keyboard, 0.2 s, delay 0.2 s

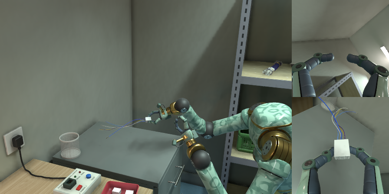R 18 537 1158, -88 47 10, -12 -41 90, 14, tips 0 -10 95, 0 15 95. L 116 409 906, -45 -69 57, 24 -71 -66, 17, tips 0 14 84, 0 -14 84. Camera 689, 0 34 94, 100 -1 0

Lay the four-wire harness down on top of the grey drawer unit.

R> a8 f18 w14 k7 e3 l1 x14
